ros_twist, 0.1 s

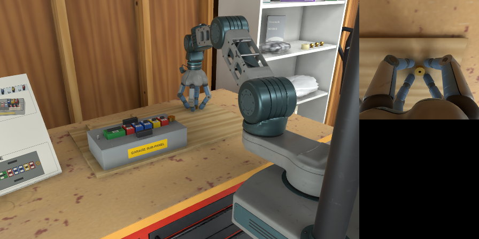R 705 -144 27, 0 0 -100, -77 -64 0, 39, tips 0 -29 157, 30 0 157, 0 29 157, -30 0 157. Base. Camera -246 622 476, 75 -54 -39, -59 -81 -1

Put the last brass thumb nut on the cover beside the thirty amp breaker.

twist: {linear: {x: 0.000, y: 0.000, z: -0.015}, angular: {x: 0.00, y: 0.00, z: 0.00}}
gripper: {position: 0.040}
thumb: {thumb_x: 0.000, thumb_y: 0.000, thumb_z: 0.000}
index: {index_x: 0.000, index_y: 0.000, index_z: 0.000}
middle: {middle_x: 0.000, middle_y: -0.001, middle_z: 0.010}
ring: {ring_x: 0.000, ring_y: 0.000, ring_z: 0.012}
cmd_vel: {linear: {x: 0.000, y: 0.000}, angular: {z: 0.00}}
